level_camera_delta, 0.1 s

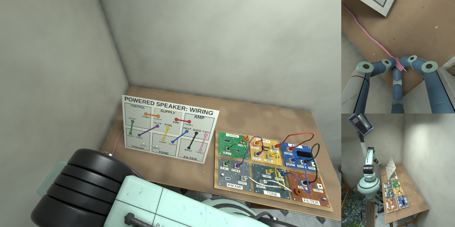R -311 738 189, 6 85 53, -10 53 -84, 11, tips 0 -13 146, 13 5 146, -12 5 146. Base. Camera 754, 0 84 54, 100 0 0

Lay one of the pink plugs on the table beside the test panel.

R500502500500500500489t500505498i492498497m506498498 B500500500
